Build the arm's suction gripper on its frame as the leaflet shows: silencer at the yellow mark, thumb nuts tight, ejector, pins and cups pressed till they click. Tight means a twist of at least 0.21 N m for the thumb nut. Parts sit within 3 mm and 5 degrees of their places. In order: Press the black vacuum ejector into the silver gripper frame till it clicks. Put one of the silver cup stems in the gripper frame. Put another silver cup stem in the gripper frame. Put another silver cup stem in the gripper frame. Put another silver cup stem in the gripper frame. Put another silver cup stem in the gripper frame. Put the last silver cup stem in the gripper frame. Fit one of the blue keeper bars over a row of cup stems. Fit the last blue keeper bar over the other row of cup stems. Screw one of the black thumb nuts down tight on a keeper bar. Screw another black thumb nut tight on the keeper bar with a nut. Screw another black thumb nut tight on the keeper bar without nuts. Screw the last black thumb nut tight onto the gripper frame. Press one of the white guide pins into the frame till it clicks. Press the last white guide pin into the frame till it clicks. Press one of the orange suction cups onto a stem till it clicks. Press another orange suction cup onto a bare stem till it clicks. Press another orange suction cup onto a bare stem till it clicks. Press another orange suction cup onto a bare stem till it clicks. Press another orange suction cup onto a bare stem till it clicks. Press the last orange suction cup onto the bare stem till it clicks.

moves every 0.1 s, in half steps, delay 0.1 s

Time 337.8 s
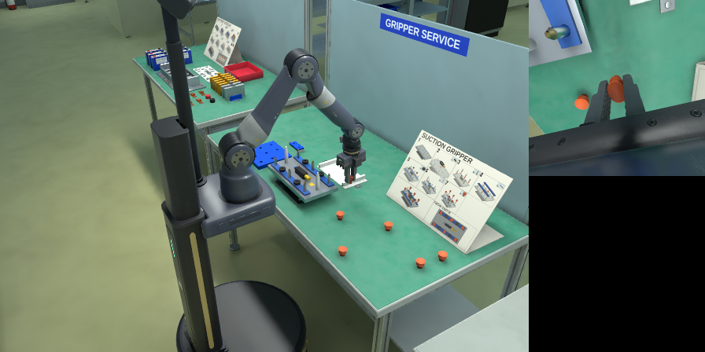C533 R570757640500600500584500554019e521630625

R436470582500494500500
R435472584500492500500
R435474585502492501500
R435474584502492501500
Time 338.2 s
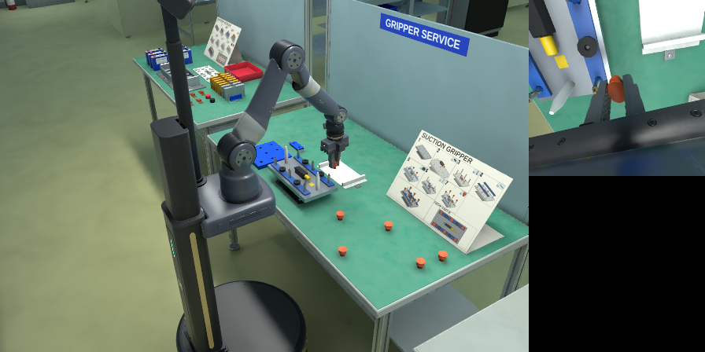C533 R556750658501600499582500558019e510625633

R435476584502492501500
R435478584501492503500
R435480584501492503500
R436484582500494500500
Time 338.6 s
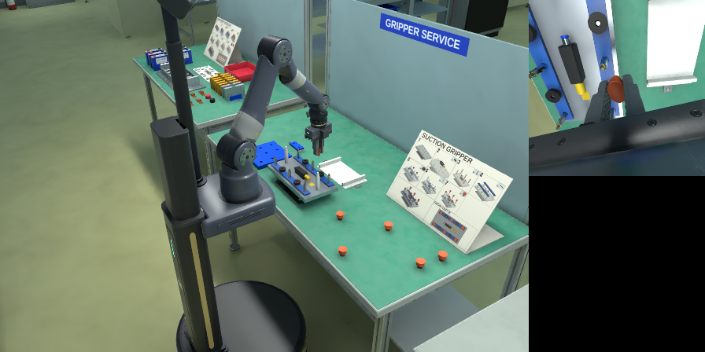C533 R542745677500600500578500563019e500623640

R435492584500494500500
R439500580502492501500
R451514562502494501500
R467524540502496501500
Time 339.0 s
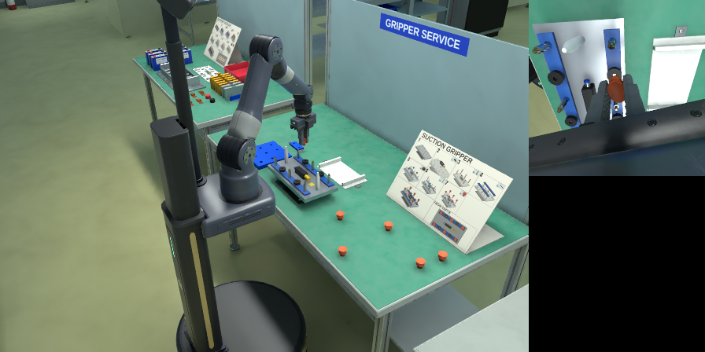C533 R528743696500600500574500567019e493624648

R487522519
R497516503
hold
hold
